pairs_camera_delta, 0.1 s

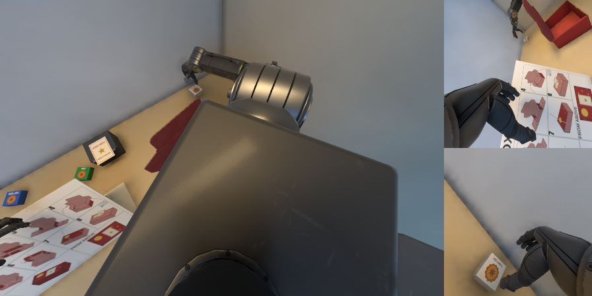R -158 -358 785, 5 23 97, -70 -68 20, 67, tips 13 -1 104, 18 79 106, 3 79 105, -10 79 102, -24 80 90. L -503 227 365, -24 33 91, -17 91 -37, 67, tips 13 1 104, 18 -79 105, 3 -79 105, -11 -80 102, -23 -79 90. Base. Head -66 68. Camera 1487, 0 -37 -93

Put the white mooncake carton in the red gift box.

R: position x=-1 y=+18 z=+41 rotation rx=+0.3 ry=+0.0 rz=+0.0 grip=+1 thumb thumb_x=+0 thumb_y=+0 thumb_z=+0 index index_x=+0 index_y=+0 index_z=+0 middle middle_x=+0 middle_y=+0 middle_z=+0 ring ring_x=+0 ring_y=+0 ring_z=+0 little little_x=+0 little_y=+0 little_z=+0 | L: position x=+0 y=+0 z=+0 rotation rx=+0.1 ry=+0.0 rz=+0.0 grip=+1 thumb thumb_x=+0 thumb_y=+0 thumb_z=+0 index index_x=+0 index_y=+0 index_z=+0 middle middle_x=+0 middle_y=+0 middle_z=+0 ring ring_x=+0 ring_y=+0 ring_z=+0 little little_x=+0 little_y=+0 little_z=+0 | base forward=+0 left=+0 turn_left=+0.0 | head pan=+0.1 tilt=+0.0
